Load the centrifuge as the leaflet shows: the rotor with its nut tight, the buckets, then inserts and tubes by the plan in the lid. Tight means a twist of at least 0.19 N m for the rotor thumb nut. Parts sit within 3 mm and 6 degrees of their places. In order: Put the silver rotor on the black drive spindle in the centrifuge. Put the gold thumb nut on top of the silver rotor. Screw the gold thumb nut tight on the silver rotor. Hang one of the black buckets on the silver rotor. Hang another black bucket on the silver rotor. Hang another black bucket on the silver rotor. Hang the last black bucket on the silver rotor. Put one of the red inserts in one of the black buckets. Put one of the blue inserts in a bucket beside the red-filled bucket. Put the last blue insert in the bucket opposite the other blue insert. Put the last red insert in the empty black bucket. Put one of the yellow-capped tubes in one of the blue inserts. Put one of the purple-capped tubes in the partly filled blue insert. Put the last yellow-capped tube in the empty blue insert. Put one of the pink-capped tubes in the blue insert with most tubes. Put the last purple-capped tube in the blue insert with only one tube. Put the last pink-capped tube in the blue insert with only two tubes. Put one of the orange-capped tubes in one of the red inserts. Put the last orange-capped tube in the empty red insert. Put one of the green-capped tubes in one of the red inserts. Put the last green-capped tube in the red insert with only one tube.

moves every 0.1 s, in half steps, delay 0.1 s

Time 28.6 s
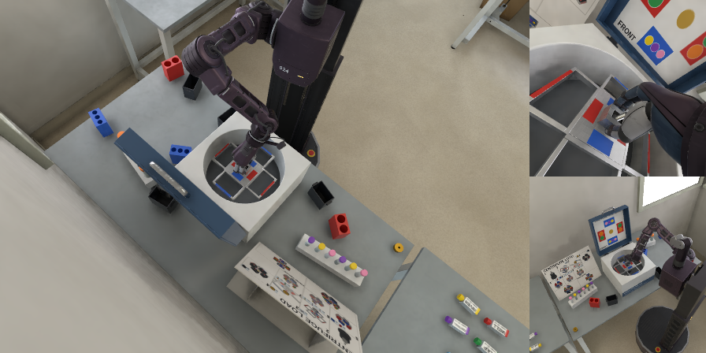C567 R504757363498600500432498426023t512520604i521556606m506556605r491536547l481535542e473672405

R504498500
R504500500
Rt506527491m498485494
R504500498
R504498496
R502496496
hold
R502494496
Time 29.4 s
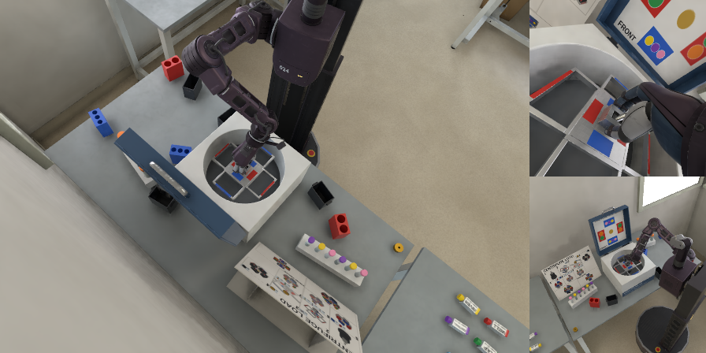C567 R504757363498600500433498426023t512519605i521555606m505555605r491536547l481535542e473672405

R500494496m500487494
hold
R500492498
R502494498
R502496498
R502498498
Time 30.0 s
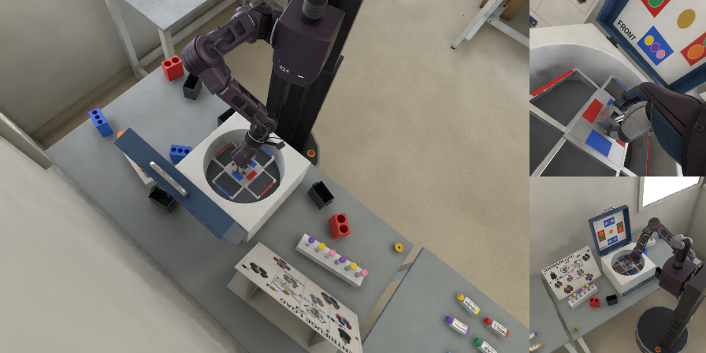C567 R504757363498600500433499426023t513519605i521555606m505555605r491536547l481535542e472672406

R502500500
R502502500
R502502498
R500500498
R498496502
R498498504
R500496502
R500494504t503529490m499488495
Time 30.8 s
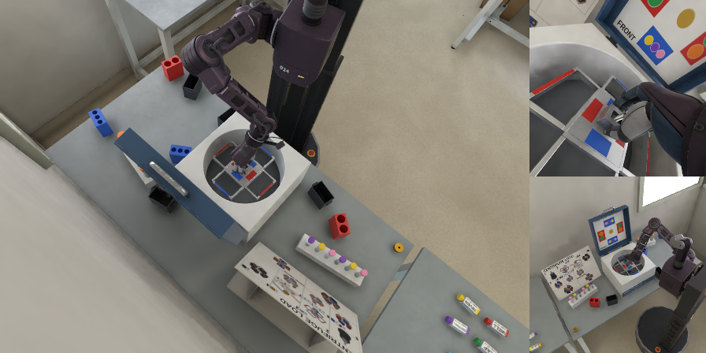C567 R504756363498600500433498426023t514518605i521555606m505555605r491536547l481535542e472673406

R500496504
R500494506
R502494506
R502496506
R502500504t501528490
R502502502
R502504502
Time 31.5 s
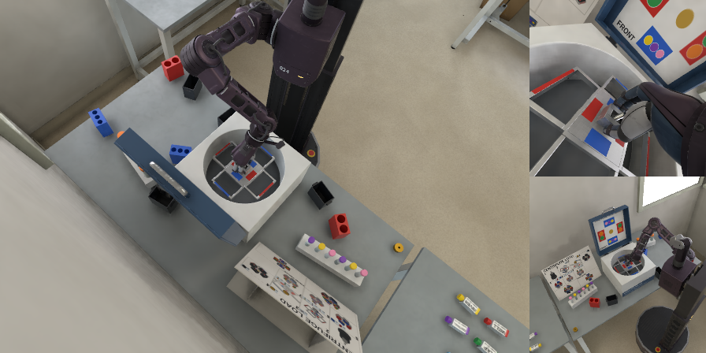C567 R504757364498600499433498426023t514519605i521555606m505555605r491536547l481535542e472673406

hold
R500504502
R502502504
R504500508
hold
R506498508
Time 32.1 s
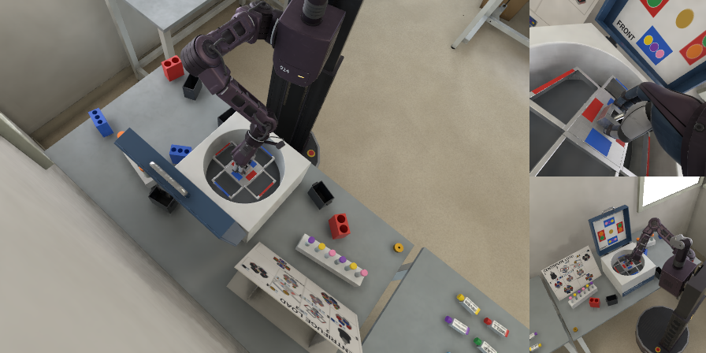C567 R504757364498600499432498426023t514520605i521556606m505556605r491536547l481535542e472673406

R506498506
R506498502
R504500502t501526491
hold
R504502502
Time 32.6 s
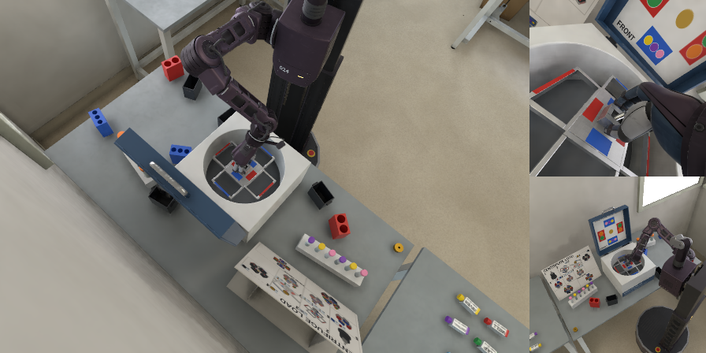C567 R504757364498600499432498426023t513520604i521556606m505556605r491536547l481535542e472673406

hold
R508500504
R510498504
R512498507
R510496502
R506496500
R504498500
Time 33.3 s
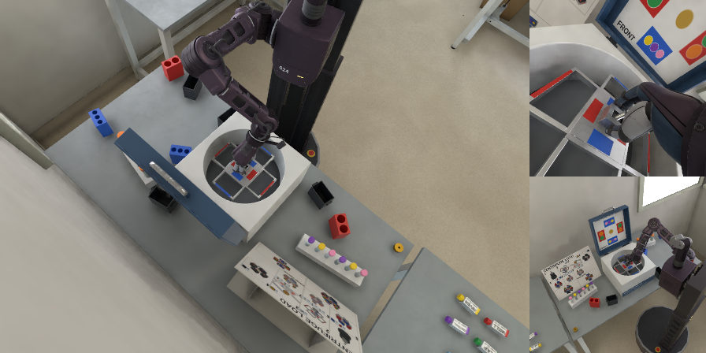C567 R504756364497600499432498426023t512520604i521556606m505557606r491536547l481535542e473673405

R504500500
hold
R504502500
R506500500
R510498498
hold
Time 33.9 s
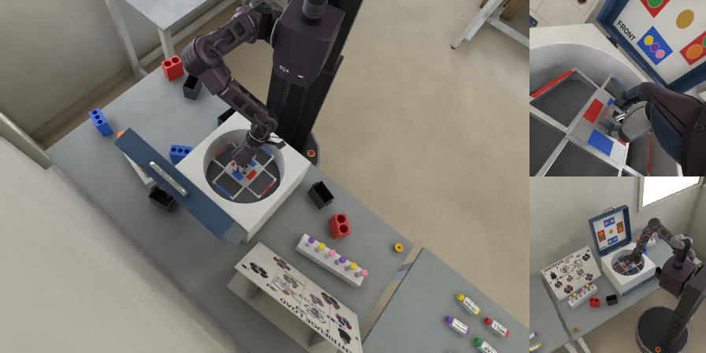C567 R504757364498600499432498426023t512520604i521556606m505556605r491536547l481535542e473673405

R510496498
R506494498
R504496498
R504498498
R504500500
hold
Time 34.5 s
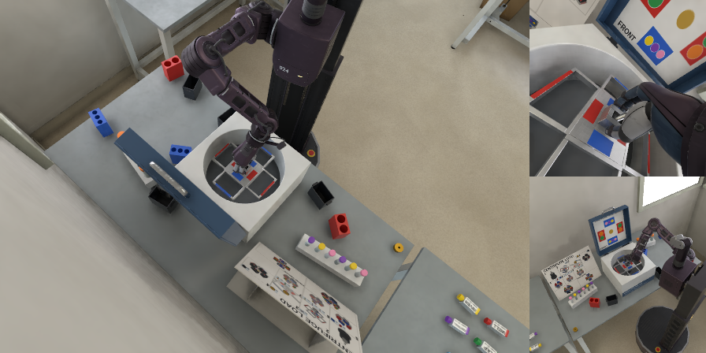C567 R505757363498600500432498426023t511520604i521555606m505556605r491536547l481535542e473673405

R504502500
R506500498
R504498494
hold
R504496496t505527490
R504494496
R504496496
R502498498
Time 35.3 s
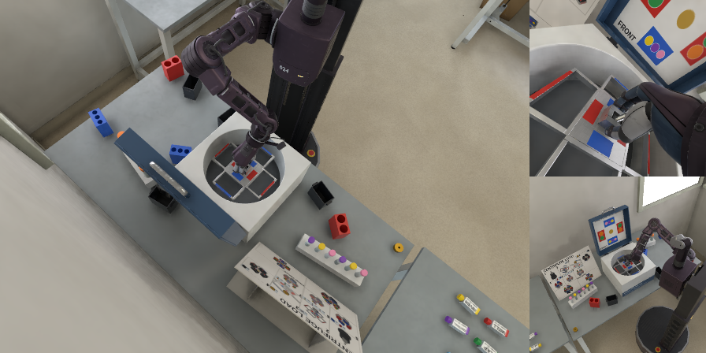C567 R504756363498600500432498426023t511519604i520554606m505555605r491536547l481535542e472673405

R502500500
hold
R504502498
R502500496
R500498494
R502498498
R504498502
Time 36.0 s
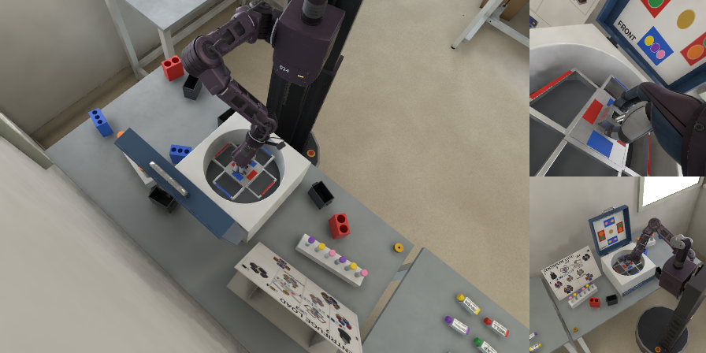C567 R504757363498600500432498426023t512518604i521554605m505555605r491536547l481535542e472674405

R504500502
hold
R504502502
R502502500
R500498500
R502498502
R504500502
hold
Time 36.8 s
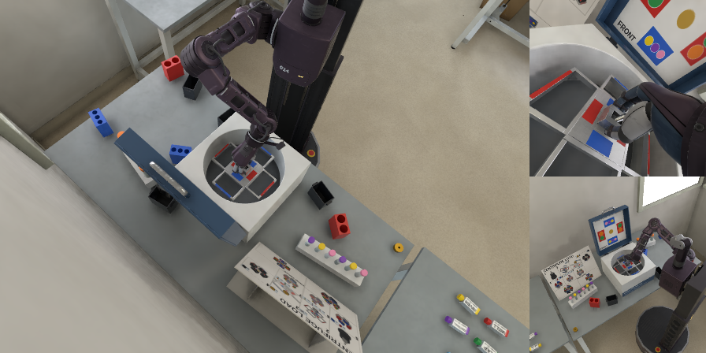C567 R504757363498600499433498426023t512519604i521554606m505555605r491536547l481535542e472674406

R504502502
hold
R500500500
R500498502
R502498504
hold
R502500502
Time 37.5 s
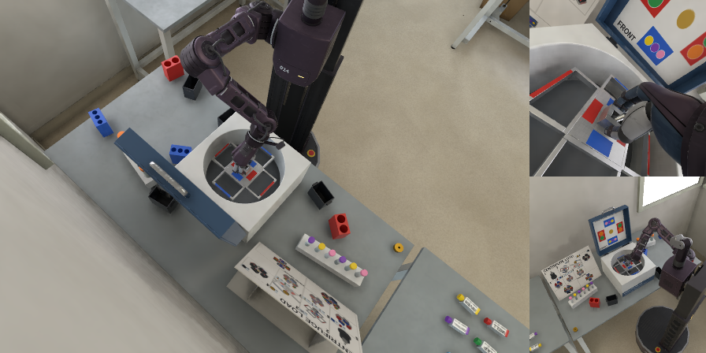C567 R504757363498600499433498426023t513519604i521555606m505555605r491536547l481535542e472674406

R502502502
hold
R500500502
R498498502
R496498504
R496496504
hold
R500498502
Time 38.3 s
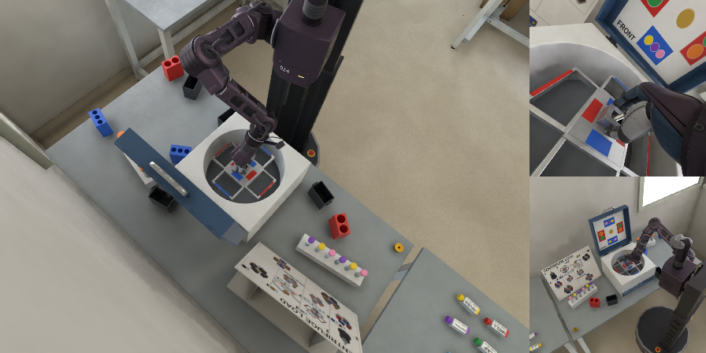C567 R504757363498600500433498426023t514519604i521555606m505555605r491536547l481535542e471674406

hold
R502500502
hold
R500502502
hold
R500498506
R498498508
R498498508
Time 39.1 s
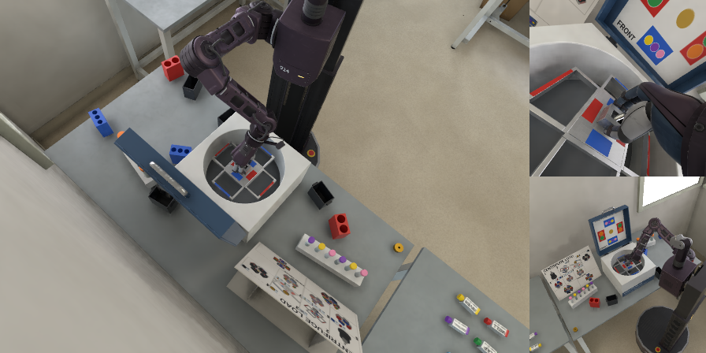C567 R504757364498600499433498426023t514519604i521555606m505555605r491536547l481535542e471674406

R500496508
R502496504
R502498502t501528491i497484494
R502500502
hold
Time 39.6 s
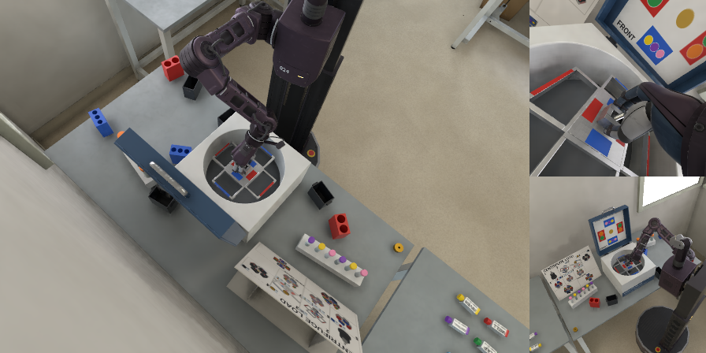C567 R504757364498600499433498426023t513519604i521555606m505555605r491536547l481535542e471674406

R502502502
R500500506
R502498506
R504498504
R504500502
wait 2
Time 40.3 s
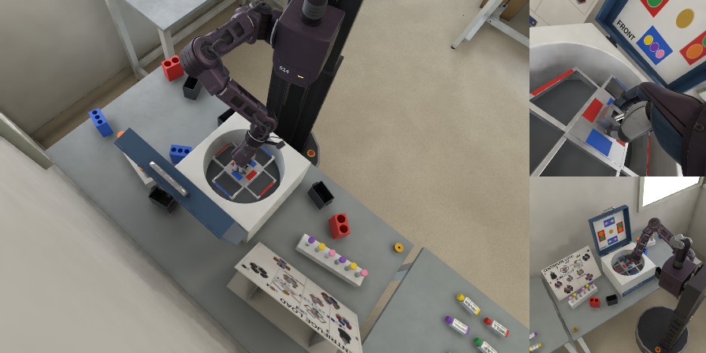C567 R504757364498600499432498426023t513519605i521555606m505555605r491536547l481535542e471674406

R502504502t501518496i498489497m500491497
R502502502t500504499i499497499m500498499
Rt500499500i500502500m500502500
R504498502t500497500i500504500m500504500
R504492502t500494500i500507500m500506500r500500501l500500501
R502482500t500492500i499510500m500509500r500499504l500499503
R502464500t500496500i499507500m500506500r500499503l501497503
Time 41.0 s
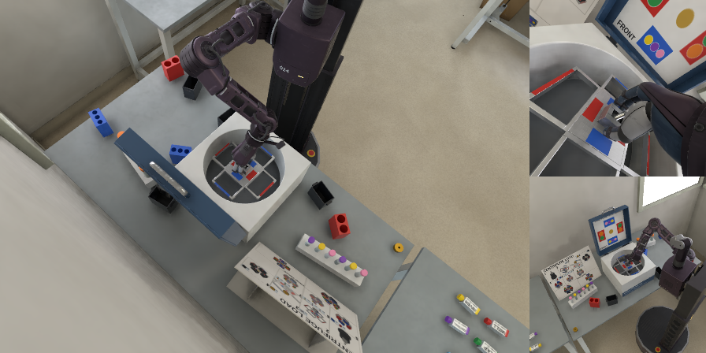C567 R504756364498600500433498426034t513515605i521561606m505561605r491536547l481535543e471673406

R502446500t500499500i499503500r500498505l501499503e507450516
R504438500t500502500i500499500r500500503l501498503e515434521
R504442502r500501503e515442521
R504456502r500500502l501499502
R500472500
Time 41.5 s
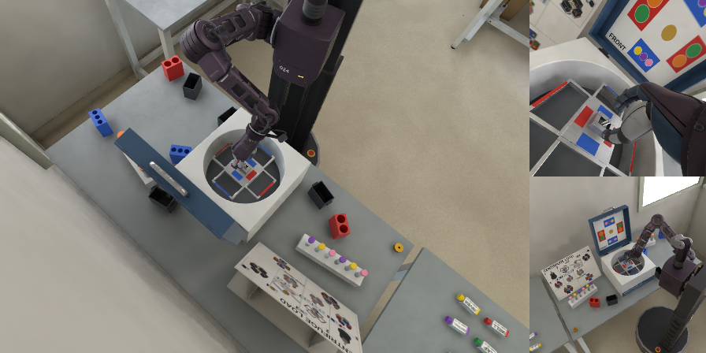C567 R504744364498600499432498426040t513513605i520565606m505566605r491535553l482532548e473662411

R500488500l500500501
Rr500500501
R504498500
Rl500501501
Rr500499501
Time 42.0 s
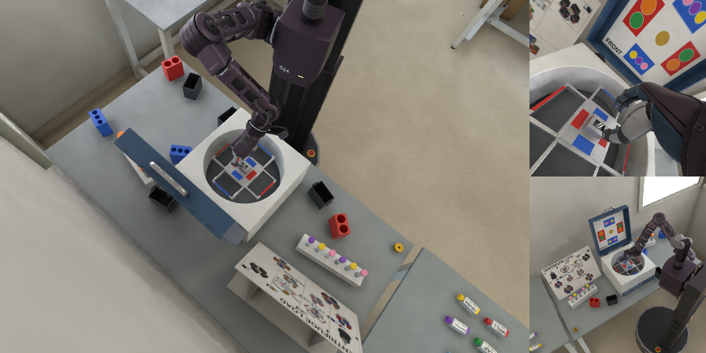C567 R504741364498600499432498426040t513513605i520565606m505566605r491535555l482532549e473661411

B501502503
B503509514
B507520529
B510530543
B513539556
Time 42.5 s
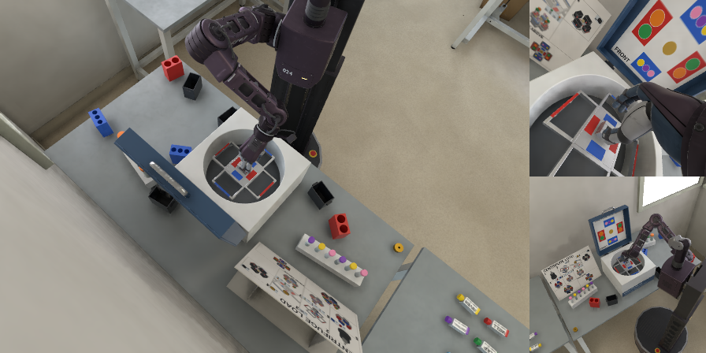C567 R517741355498600499438498421040t513513605i520565606m505566605r492534555l482533550e483661400

B514545566
B515549572
B515552575
B515552575
B515549571
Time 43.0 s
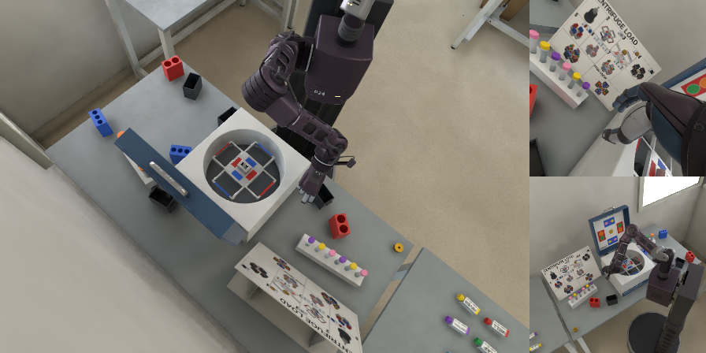C567 R568741332498600499460498408040t513513605i520565606m505566605r492534555l482533550e523661367

B514543563
B512536552
B509527540
B505517525
B502507511
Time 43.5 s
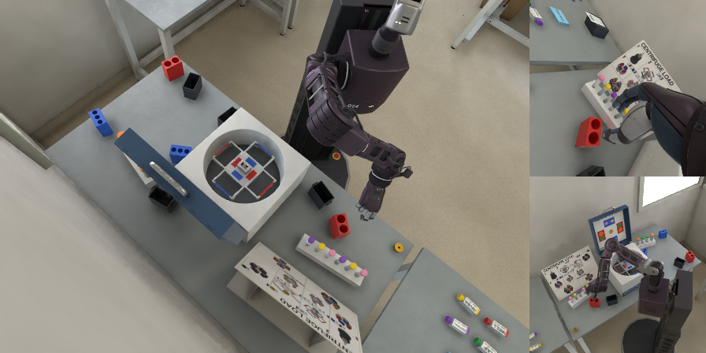C567 R605741324498600499477498403040t513513605i520565606m505566605r492534555l482533550e554661351

hold
hold
hold
hold
hold
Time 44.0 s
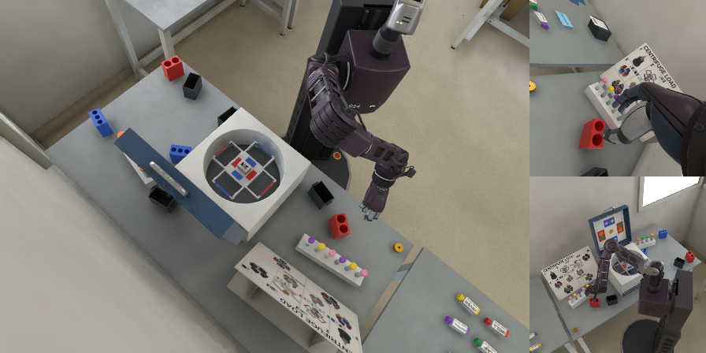C567 R605741324498600499477498403040t513513605i520565606m505566605r492534555l482533550e554661350

hold
hold
R508500498500498500500t499493500i499507500m500506500
R516504495500494500500t499492500i499508500m500508500
R531516487500486500500
R545530482500478500500
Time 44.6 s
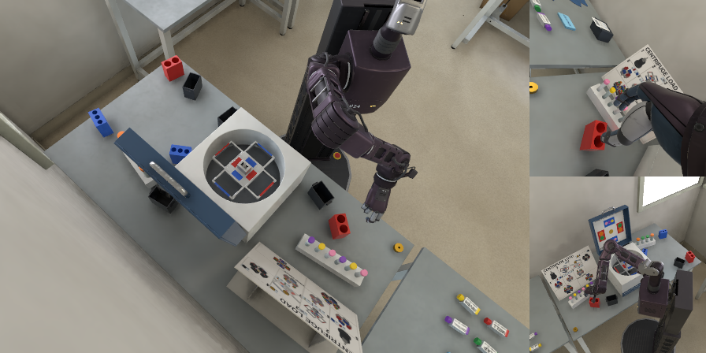C567 R607742323498600499481498402054t512506605i520572606m505573605r492534555l482533550e556662350

R561546473500470500500
R574558467500464500500e531570471
R582570462500460498500e527592469
R586576462500456498500e523618469
R586580462500456498500e521628477
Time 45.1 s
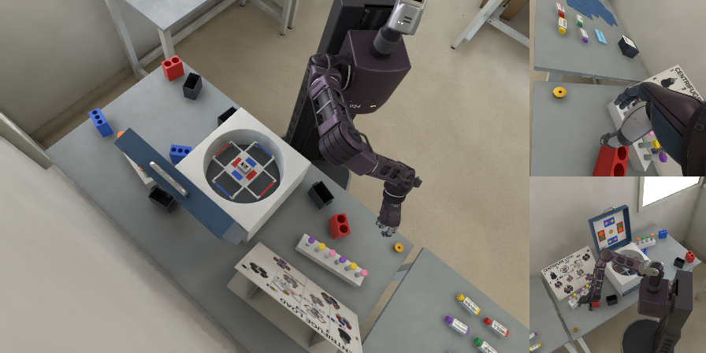C567 R625757315499600499511499401055t512505605i519573606m505574605r492534555l482533550e563680343

R584580464500456498500e531620487
R584582466500456498500
R582578470498458498500
R573574475498462498500e553578513
R563568479498466498500e547586516
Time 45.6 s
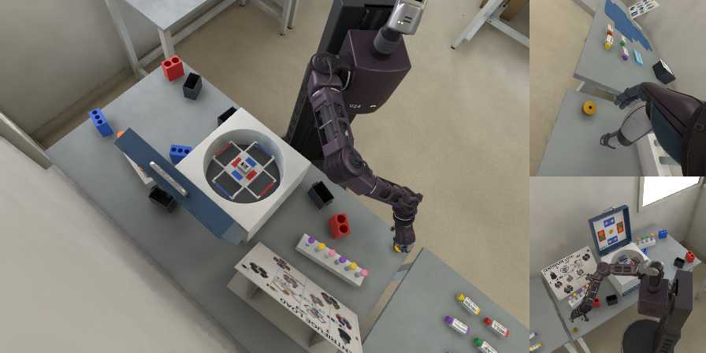C567 R644776307499600500545500410055t512505605i519573606m505574605r492534555l482533550e574703343

R547560484500474498500e535580520
R533552490500482498500e525568521
R518538495e517550517
R510526498498496498500e512534511
R504512500e502516506
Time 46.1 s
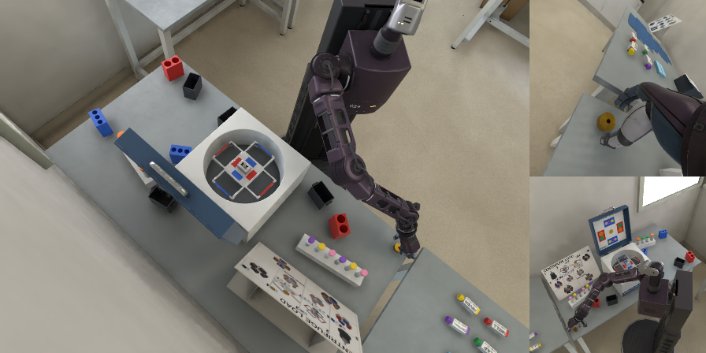C567 R652788304500600500557501418055t512505605i519573606m505574605r492534555l482533550e581718347

hold
hold
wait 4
R498498500
hold
hold
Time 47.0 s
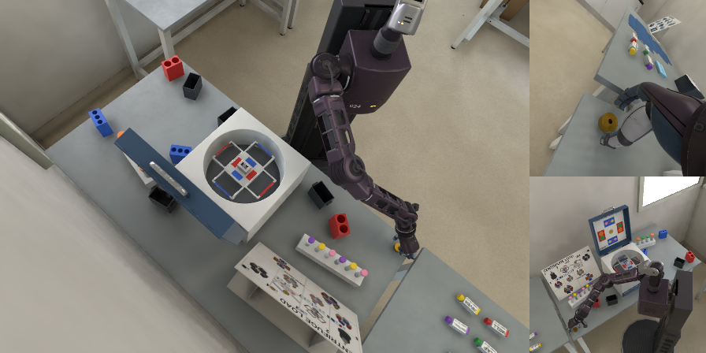C567 R652788304500600500557500418055t512505605i519573606m505574605r492534555l482533550e580719347

hold
R500516502t500504500i500497500m500495500e502520506
R500532502e503538514
R500536504500500502500m500495500e505536516
R500522502t500504500i500497500m500495500e506524510
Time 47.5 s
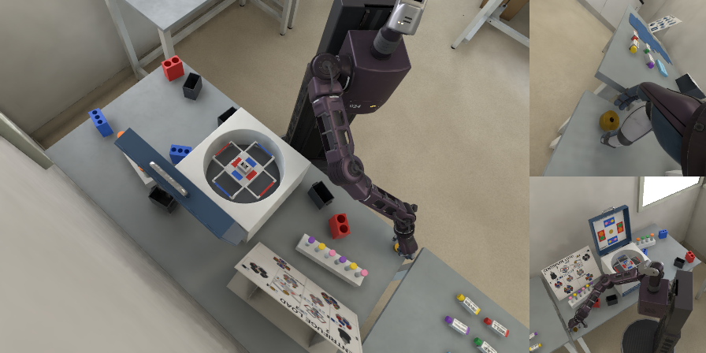C567 R651792304500600500557500418049t512508605i519571606m505569605r492534555l482533550e581724349

R500510502t500504500i500497500m500495500e502512506
Ri500496500m500495500
Rt500504500i501495500m500494500
Rt500504500i501495500m500495500
Rt500504500i500494500m500494500
